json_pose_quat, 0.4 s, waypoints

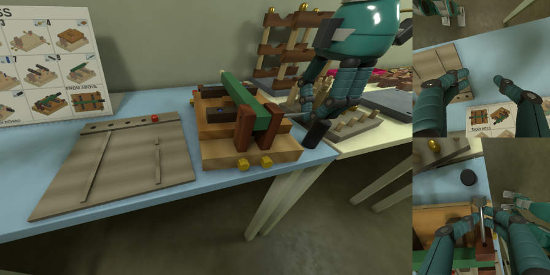R 423 -196 114, 0 -2 -100, -100 -9 0, 3, tips 0 -10 145, 12 10 146, -12 10 146. L 324 378 161, 4 -1 -100, 1 100 -1, 44, tips 0 31 145, 12 -30 147, -12 -30 147. Base. Head 0 40. Camera 193 0 242, 77 0 -64, 0 -100 0
{"right": {"position": [0.423, -0.196, 0.114], "rotation": [0.005, 0.739, -0.674, 0.008], "gripper": 0.003, "thumb": [0.000, -0.010, 0.145], "index": [0.012, 0.010, 0.146], "middle": [-0.012, 0.010, 0.146]}, "left": {"position": [0.324, 0.378, 0.161], "rotation": [0.020, 0.006, 1.000, -0.007], "gripper": 0.044, "thumb": [0.000, 0.031, 0.145], "index": [0.012, -0.030, 0.147], "middle": [-0.012, -0.030, 0.147]}, "base": [0.000, 0.000, 0.000], "head": [-0.001, 0.697]}

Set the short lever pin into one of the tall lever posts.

{"right": {"position": [0.422, -0.193, 0.115], "rotation": [0.004, 0.739, -0.674, 0.008], "gripper": 0.000, "thumb": [0.000, 0.007, 0.137], "index": [0.012, -0.003, 0.141], "middle": [-0.012, -0.002, 0.140]}, "left": {"thumb": [0.000, 0.031, 0.146], "index": [0.012, -0.030, 0.146]}, "head": [0.001, 0.697]}
